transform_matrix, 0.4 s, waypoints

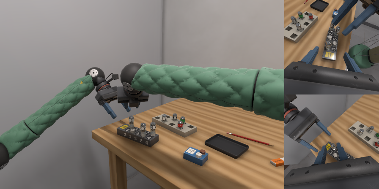R 725 340 145, 46 54 -70, 77 -64 1, 33. L 727 409 96, 7 -74 -67, -100 -9 0, 82. Camera 199 -199 417, 71 65 -29, 67 -74 -1
right matrix: 0.443 0.772 0.456 0.725 0.547 -0.636 0.544 0.340 0.710 0.008 -0.704 0.145; gripper: 0.033
left matrix: 0.058 -0.996 0.066 0.727 -0.667 -0.088 -0.740 0.409 0.743 -0.001 -0.669 0.096; gripper: 0.082

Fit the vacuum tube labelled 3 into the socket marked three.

right matrix: 0.447 0.777 0.442 0.711 0.548 -0.629 0.551 0.325 0.707 -0.004 -0.708 0.176
left matrix: 0.056 -0.997 0.061 0.725 -0.667 -0.083 -0.741 0.431 0.743 0.001 -0.669 0.128
